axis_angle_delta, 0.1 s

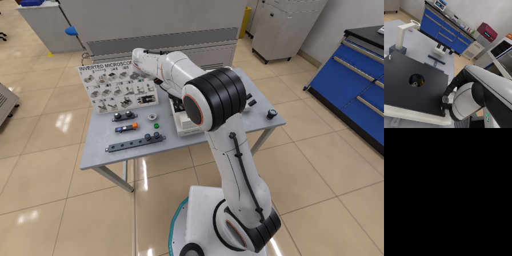R 566 267 889, 0 0 -100, 8 -100 0, 9, tips 19 44 176, 25 85 178, 9 64 98, -14 59 88, -31 58 80. Base. Camera 15 164 1434, 59 5 -80, 9 -100 0

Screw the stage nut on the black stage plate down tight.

position: 0.0 0.0 0.0; rotation: 0.67 0.09 -0.74 0.1; gripper: 0.7; thumb: 0.4 -0.1 0.0; index: -0.2 0.1 0.0; middle: 0.0 0.0 -0.1; ring: 0.0 0.0 0.0; little: 0.0 0.0 0.0
